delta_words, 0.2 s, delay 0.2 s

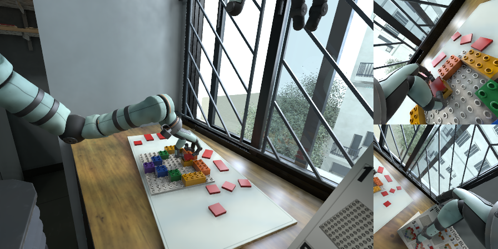R 83 -47 210, 0 100 0, 88 0 48, 81, tips 13 -10 103, 18 89 104, 3 90 105. L 19 318 568, -1 100 1, -93 0 -37, 16, tips 14 -20 89, 14 -60 91, 5 -38 53. Camera 356, 2 33 94, 100 -5 0

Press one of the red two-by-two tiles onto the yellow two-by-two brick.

R right 1t500500500 L left 3 down 1 near 1 cw 1 close 15t500496500i500504499m500500500
